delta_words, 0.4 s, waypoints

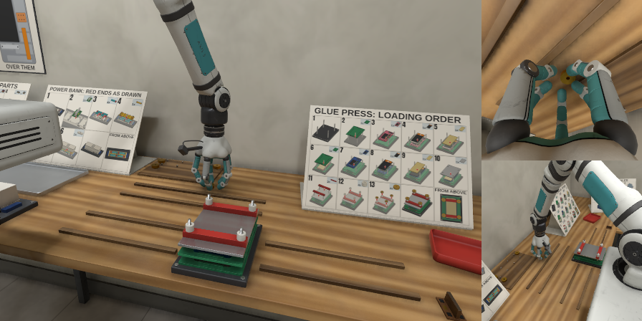R -69 337 777, -1 100 1, 30 0 95, 36, tips 0 -26 147, 25 -8 146, 15 21 147, -15 21 146, -25 -8 146. Base. Camera 361, 1 32 95, 100 -4 0

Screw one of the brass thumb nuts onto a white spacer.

R right 11 down 1 near 3 tipaway 0 close 1t500501500i499501500m499499500r500500500l501500500 B500500500
